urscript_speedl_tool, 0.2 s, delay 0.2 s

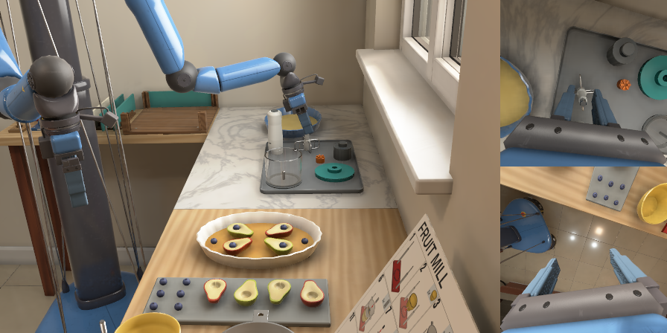R -360 438 939, 2 100 -1, 38 -2 -92, 94. L 159 588 1658, 33 95 -1, -4 0 -100, 34. Base. Camera 671, -2 40 92, 100 5 0

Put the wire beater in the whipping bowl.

speedl(in_tool([0.000, 0.000, 0.000, 0.00, 0.00, 0.00]), a=5) # right
rq_move(0) # right
speedl(in_tool([0.000, 0.000, 0.000, 0.00, 0.00, 0.00]), a=5) # left
rq_move(185) # left
set_base([0.000, 0.000, 0.00])
